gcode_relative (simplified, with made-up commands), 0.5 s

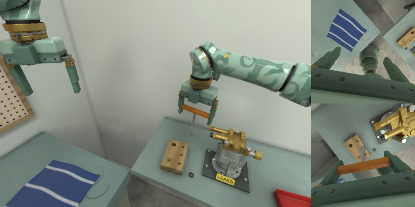R 561 -199 1086, 0 0 -100, -70 -72 0, 104. L 516 221 1239, 0 0 -100, 0 -100 0, 110. Base. Camera 150 -10 1411, 84 -9 -54, -11 -99 0

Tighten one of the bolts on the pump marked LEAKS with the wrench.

T1 G91 G1 X-27.5 Y-31.7 Z43.3 A0.2 B0.3 C56.6 S93.3
